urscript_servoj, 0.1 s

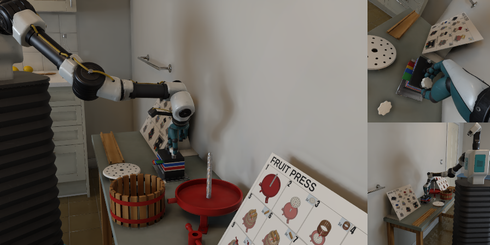R joints 18 49 56 83 -78 -83, 399 -535 120, 0 0 -100, 62 78 0, 33, tips 15 22 124, 24 70 126, 6 71 126, -10 40 66, -21 39 59. Torso joints 447. Base. Camera -539 -1436 596, 71 65 -27, 68 -74 1
servoj([0.3210, 0.8551, 0.9742, 1.4450, -1.3556, -1.4413])
rq_move(167)
set_thumb([0.015, 0.022, 0.124])
set_index([0.024, 0.070, 0.126])
set_middle([0.006, 0.071, 0.126])
set_ring([-0.010, 0.040, 0.066])
set_little([-0.021, 0.039, 0.059])
set_torso([0.447])
set_base([0.000, 0.000, 0.0000])

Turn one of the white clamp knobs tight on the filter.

servoj([0.2971, 0.8625, 1.0013, 1.4521, -1.3278, -1.3966])
rq_move(223)
set_thumb([0.015, 0.031, 0.124])
set_index([0.024, 0.063, 0.125])
set_middle([0.006, 0.064, 0.125])
set_base([0.000, 0.000, 0.0002])
